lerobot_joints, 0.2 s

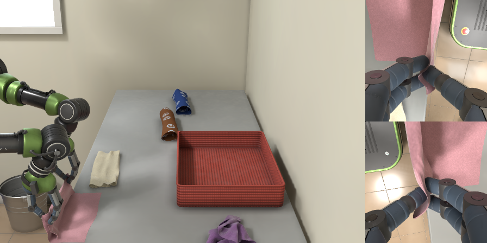R joints -22 -13 94 13 -111 24, 308 -110 864, 14 1 -99, 99 -2 14, 0, tips 0 -7 146, 12 5 147, -12 5 147. L joints -23 -12 95 13 -113 24, 311 105 873, 13 0 -99, -99 2 -13, 0, tips 0 4 146, 12 -5 148, -12 -6 147. Torso joints 815. Base. Camera 677 -1199 1587, 0 93 -37, 100 0 0
{"right_j1.pos": -22.2, "right_j2.pos": -12.6, "right_j3.pos": 94.0, "right_j4.pos": 13.2, "right_j5.pos": -110.8, "right_j6.pos": 24.4, "right_grip.pos": 0, "right_thumb_x.pos": 0.0, "right_thumb_y.pos": -6.6, "right_thumb_z.pos": 145.8, "right_index_x.pos": 11.5, "right_index_y.pos": 4.6, "right_index_z.pos": 146.7, "right_middle_x.pos": -11.5, "right_middle_y.pos": 5.1, "right_middle_z.pos": 147.3, "left_j1.pos": -23.2, "left_j2.pos": -11.9, "left_j3.pos": 95.0, "left_j4.pos": 12.9, "left_j5.pos": -112.8, "left_j6.pos": 24.1, "left_grip.pos": 0, "left_thumb_x.pos": 0.0, "left_thumb_y.pos": 4.4, "left_thumb_z.pos": 145.6, "left_index_x.pos": 11.5, "left_index_y.pos": -5.4, "left_index_z.pos": 147.8, "left_middle_x.pos": -11.5, "left_middle_y.pos": -6.0, "left_middle_z.pos": 146.9, "t1.pos": 815.4, "forward.pos": 0.0, "left.pos": 0.0, "turn_left.pos": 0.0}

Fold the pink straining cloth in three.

{"right_j1.pos": -21.3, "right_j2.pos": -10.1, "right_j3.pos": 90.4, "right_j4.pos": 12.7, "right_j5.pos": -111.0, "right_j6.pos": 23.5, "right_grip.pos": 0, "right_thumb_x.pos": 0.0, "right_thumb_y.pos": 23.3, "right_thumb_z.pos": 126.9, "right_index_x.pos": 11.5, "right_index_y.pos": -17.6, "right_index_z.pos": 133.9, "right_middle_x.pos": -11.5, "right_middle_y.pos": -19.3, "right_middle_z.pos": 134.0, "left_j1.pos": -22.4, "left_j2.pos": -9.3, "left_j3.pos": 91.0, "left_j4.pos": 12.4, "left_j5.pos": -112.9, "left_j6.pos": 23.2, "left_grip.pos": 0, "left_thumb_x.pos": 0.0, "left_thumb_y.pos": -24.3, "left_thumb_z.pos": 126.8, "left_index_x.pos": 11.5, "left_index_y.pos": 19.6, "left_index_z.pos": 133.9, "left_middle_x.pos": -11.5, "left_middle_y.pos": 17.0, "left_middle_z.pos": 134.0, "t1.pos": 815.3, "forward.pos": 0.0, "left.pos": 0.0, "turn_left.pos": 0.0}
